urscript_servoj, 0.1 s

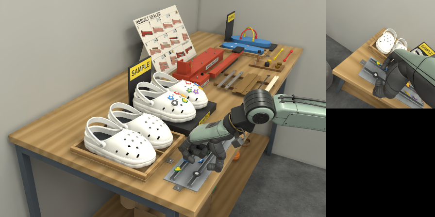R joints -38 -7 105 -21 -64 34, 469 236 18, 4 0 -100, 99 12 4, 21, tips 22 28 129, 23 84 130, 8 53 89, -13 48 80. Torso joints 771. Base. Camera 76 963 644, 52 -71 -47, -80 -60 2
servoj([-0.6548, -0.1258, 1.8365, -0.3616, -1.1243, 0.5879])
rq_move(208)
set_thumb([0.022, 0.028, 0.129])
set_index([0.023, 0.084, 0.130])
set_middle([0.008, 0.053, 0.089])
set_ring([-0.013, 0.048, 0.080])
set_torso([0.771])
set_base([0.000, 0.000, 0.0000])

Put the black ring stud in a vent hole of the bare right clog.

servoj([-0.6592, -0.1030, 1.7668, -0.3723, -1.0827, 0.6110])
set_base([0.000, 0.000, -0.0001])
